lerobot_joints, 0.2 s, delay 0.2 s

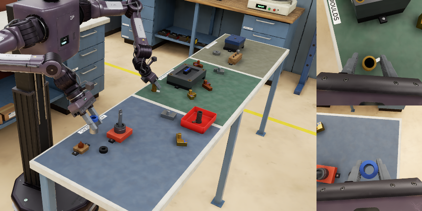R joints 111 94 -115 128 -54 -22 -66, 480 -350 204, 61 2 -79, 4 -100 0, 34. L joints 90 55 -127 106 -68 -46 22, 455 401 38, 33 53 -79, 85 -53 0, 52. Torso joints 802. Base. Camera 1049 -1357 964, -27 83 -50, 93 35 8
{"right_j1.pos": 110.9, "right_j2.pos": 94.3, "right_j3.pos": -114.6, "right_j4.pos": 128.2, "right_j5.pos": -53.6, "right_j6.pos": -22.0, "right_j7.pos": -65.7, "right_grip.pos": 30, "left_j1.pos": 90.5, "left_j2.pos": 55.4, "left_j3.pos": -127.1, "left_j4.pos": 106.3, "left_j5.pos": -68.3, "left_j6.pos": -45.9, "left_j7.pos": 22.5, "left_grip.pos": 47, "t1.pos": 802.1, "forward.pos": 0.0, "left.pos": 0.0, "turn_left.pos": 0.0}

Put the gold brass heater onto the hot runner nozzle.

{"right_j1.pos": 110.9, "right_j2.pos": 94.4, "right_j3.pos": -114.6, "right_j4.pos": 128.3, "right_j5.pos": -53.6, "right_j6.pos": -22.0, "right_j7.pos": -65.7, "right_grip.pos": 22, "left_j1.pos": 89.7, "left_j2.pos": 55.4, "left_j3.pos": -127.4, "left_j4.pos": 105.4, "left_j5.pos": -66.3, "left_j6.pos": -46.1, "left_j7.pos": 21.1, "left_grip.pos": 47, "t1.pos": 802.1, "forward.pos": 0.0, "left.pos": 0.0, "turn_left.pos": 0.0}
